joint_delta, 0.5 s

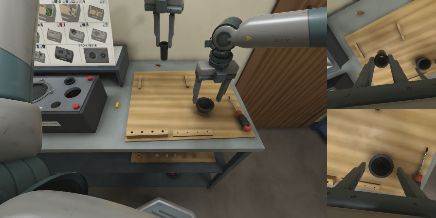R joints 108 13 -109 97 -74 74 52, 581 3 889, 0 0 -100, 43 -90 0, 90. L joints 123 29 -122 78 121 -84 45, 686 229 1036, 0 0 -100, 9 -100 0, 40. Torso joints 603. Base. Camera 129 28 1324, 60 22 -77, 34 -94 0

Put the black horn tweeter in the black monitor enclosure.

R500502500502500500500500 L499499501500500500501490 B500500500
